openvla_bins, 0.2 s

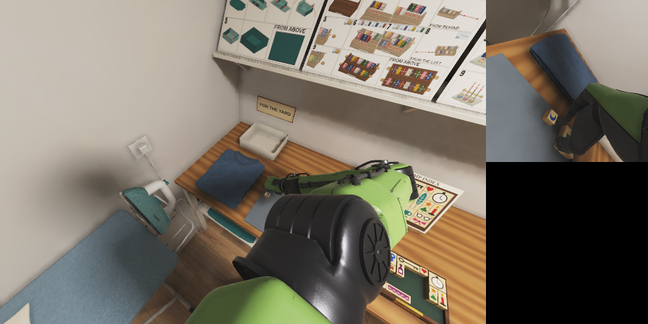R 153 145 868, 23 42 88, -83 -38 40, 17, tips 15 24 124, 15 69 125, 6 43 74, -10 40 66. Base. Head -52 49. Camera 828, 0 -66 -75

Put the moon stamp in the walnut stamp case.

128 128 128 128 128 128 44 128 128 128 128 128 128 128 128 128 128 128 128 135 128 136 128 128
